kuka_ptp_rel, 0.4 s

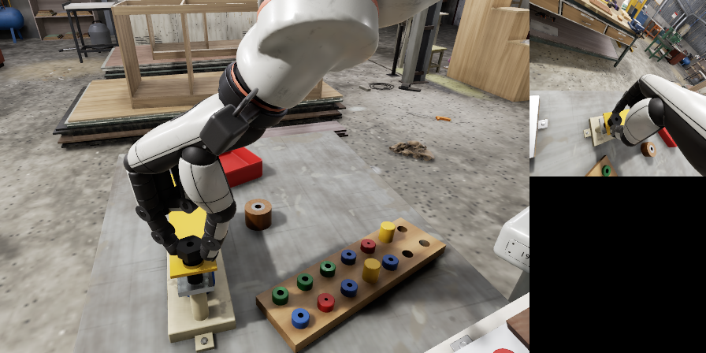R joints 15 25 86 -50 53 51, 716 -251 999, 2 0 -100, 51 -86 1, 11, tips 14 42 175, 25 84 178, 9 64 89, -14 61 79, -31 59 72. Torso joints 477. Base. Camera 815 68 1284, -48 -71 -52, -83 56 -1

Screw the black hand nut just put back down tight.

PTP_REL {A1 -1.10, A2 1.82, A3 -2.69, A4 -3.77, A5 6.66, A6 6.24}
GRIP(0.0)
SET_thumb({thumb_x 2.9, thumb_y 0.4, thumb_z -1.2})
